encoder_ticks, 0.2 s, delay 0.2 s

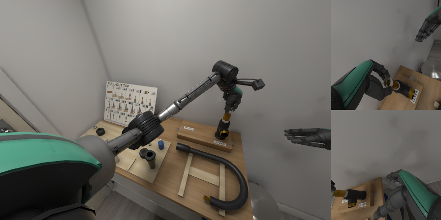R joints 48 39 -24 75 80 -67 47, 624 -204 971, -8 86 -50, 91 -15 -40, 96, tips 15 -12 123, 21 106 124, 4 106 125, -13 107 122, -28 104 102. L joints 67 11 -39 76 37 -85 16, 631 31 1020, -3 -2 -100, -93 37 2, 23, tips 15 -26 124, 24 -63 126, 6 -64 125, -10 -43 56, -22 -41 51. Torso joints 270. Base. Head 32 31. Camera 120 48 1339, 67 46 -59, 53 -84 -5
2592,2489,1770,2905,2962,1283,2580,96,15,-12,123,21,106,124,4,106,125,-13,107,122,-28,104,102,2810,2172,1609,2915,2464,1081,2230,23,15,-26,124,24,-63,126,6,-64,125,-10,-43,56,-22,-41,51,270,0,0,2048,2417,2405

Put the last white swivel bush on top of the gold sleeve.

2592,2489,1770,2905,2962,1283,2580,96,15,-12,123,21,106,124,4,106,125,-13,107,122,-28,104,102,2800,2173,1606,2915,2459,1092,2229,8,16,-41,120,23,-55,123,6,-58,123,-10,-43,56,-21,-41,51,270,0,0,2048,2417,2405
